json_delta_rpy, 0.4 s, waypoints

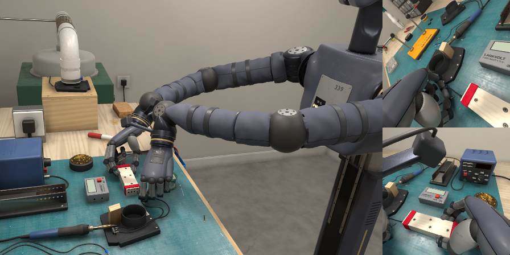R 689 -102 22, -1 59 -81, 100 1 0, 30, tips 15 24 124, 23 69 125, 6 69 125, -10 43 56, -22 42 51. L 651 26 6, -1 -1 -100, -46 -89 1, 0, tips 18 -38 107, 21 -52 108, 6 -44 67, -10 -41 59, -22 -41 54. Camera 860 745 533, -36 -85 -39, -93 35 9

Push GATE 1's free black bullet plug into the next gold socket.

{"right": {"position": {"x": 0.1, "y": 0.1, "z": -0.3}, "rotation": {"roll": 0.0, "pitch": 0.1, "yaw": 0.0}, "grip": 0.15, "thumb": {"thumb_x": 2.4, "thumb_y": 33.0, "thumb_z": -12.8}, "index": {"index_x": -1.9, "index_y": -17.9, "index_z": -5.3}, "middle": {"middle_x": 0.2, "middle_y": -16.2, "middle_z": -6.9}, "ring": {"ring_x": -0.4, "ring_y": -0.4, "ring_z": -0.4}, "little": {"little_x": 0.4, "little_y": 0.0, "little_z": -0.1}}, "left": {"position": {"x": 4.9, "y": 0.9, "z": 11.0}, "rotation": {"roll": -3.0, "pitch": 3.3, "yaw": -14.6}, "thumb": {"thumb_x": 1.6, "thumb_y": -11.5, "thumb_z": -6.4}, "index": {"index_x": 0.5, "index_y": 10.8, "index_z": -7.3}, "middle": {"middle_x": 0.0, "middle_y": 0.0, "middle_z": -0.1}, "ring": {"ring_x": -0.1, "ring_y": -0.1, "ring_z": -0.3}, "little": {"little_x": 0.3, "little_y": -0.1, "little_z": -0.2}}}
